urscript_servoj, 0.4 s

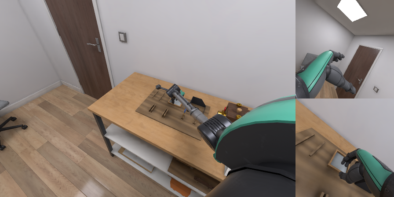R joints 30 28 -8 51 -11 -56 63, 556 -539 63, 7 -12 -99, 50 -86 13, 23, tips 15 28 124, 23 66 126, 6 66 125, -10 40 66, -21 39 60. L joints 22 44 54 115 82 -73 47, 381 459 682, 69 -71 -15, -69 -58 -44, 96, tips 15 12 123, 21 -106 124, 4 -106 125, -13 -107 122, -28 -104 102. Torso joints 419. Base. Head -30 41. Camera 76 -42 666, 65 -37 -66, -50 -87 0
servoj([0.5252, 0.4900, -0.1332, 0.8961, -0.1896, -0.9732, 1.0976]) # right
rq_move(193) # right
set_thumb([0.015, 0.028, 0.124]) # right
set_index([0.023, 0.066, 0.126]) # right
set_middle([0.006, 0.066, 0.125]) # right
set_ring([-0.010, 0.040, 0.066]) # right
set_little([-0.021, 0.039, 0.060]) # right
servoj([0.3770, 0.7640, 0.9360, 2.0082, 1.4238, -1.2821, 0.8241]) # left
rq_move(0) # left
set_thumb([0.015, 0.012, 0.123]) # left
set_index([0.021, -0.106, 0.124]) # left
set_middle([0.004, -0.106, 0.125]) # left
set_ring([-0.013, -0.107, 0.122]) # left
set_little([-0.028, -0.104, 0.102]) # left
set_torso([0.419])
set_base([0.000, 0.000, 0.0000])
set_head([-0.5195, 0.7170])

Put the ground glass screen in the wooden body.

servoj([0.5917, 0.4549, -0.1619, 0.7074, -0.2585, -0.8572, 1.1648]) # right
rq_move(192) # right
set_thumb([0.015, 0.027, 0.124]) # right
set_little([-0.021, 0.039, 0.059]) # right
set_base([0.000, 0.000, -0.0001])
set_head([-0.5171, 0.7148])
